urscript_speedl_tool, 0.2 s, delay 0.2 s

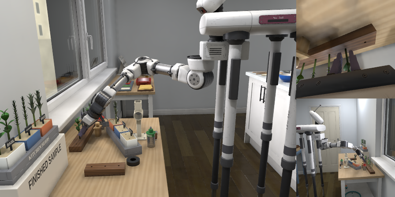R -351 475 1148, -56 82 12, -21 0 -98, 20. Base. Camera 539, -1 25 97, 100 3 0

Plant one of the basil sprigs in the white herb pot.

speedl(in_tool([0.001, 0.001, 0.004, 0.00, 0.00, 0.00]), a=5)
rq_move(208)
set_base([0.000, 0.000, 0.00])
